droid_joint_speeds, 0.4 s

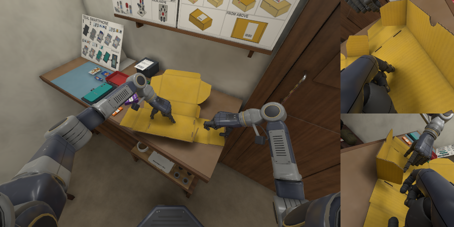R joints 61 33 -53 94 76 -92 -62, 449 -192 49, 7 22 -97, 30 93 23, 30, tips 16 16 107, 16 78 107, 6 44 74, -10 40 66, -21 39 60. L joints 17 65 -70 51 94 -78 -77, 551 39 13, 1 1 -100, 22 98 1, 70, tips 14 11 122, 15 -106 124, 6 -43 74, -10 -40 66, -21 -39 59. Torso joints 550. Base. Head 0 50. Camera 112 5 587, 64 0 -77, 0 -100 0

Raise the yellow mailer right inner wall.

[-0.11, 0.14, 0.06, -0.58, -0.01, 0.11, -0.44, 0.69, 0.000, 0.000, 0.000, 0.000, 0.000, 0.000, 0.000, 0.000, 0.000, 0.000, 0.000, 0.000, 0.000, 0.000, 0.000, 0.01, 0.00, 0.00, 0.01, 0.00, 0.00, 0.00, 0.43, 0.000, 0.000, 0.000, 0.000, 0.000, 0.000, 0.000, 0.000, 0.000, 0.000, 0.000, 0.000, 0.000, 0.000, 0.000, 0.000, 0.000, 0.000, 0.000, 0.00, 0.00]
